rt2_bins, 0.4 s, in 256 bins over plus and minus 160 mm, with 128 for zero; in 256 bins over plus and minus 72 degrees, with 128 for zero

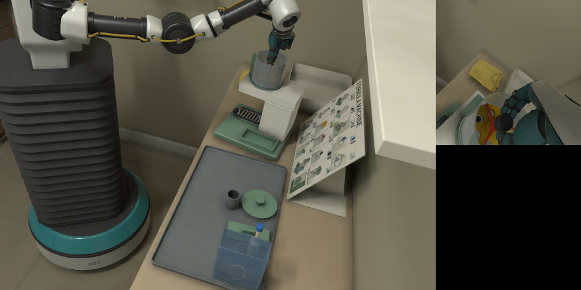R 690 -194 1068, 0 0 -100, 54 84 0, 23, tips 15 26 124, 24 64 126, 6 64 125, -10 43 56, -22 41 51. Base. Camera 158 -1181 1633, 27 69 -67, 96 -27 11

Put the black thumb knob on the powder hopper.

0 128 128 123 128 128 128 234 128 128 128 128 128 128 128 128 128 128 128 128 128 128 128 128 128 128
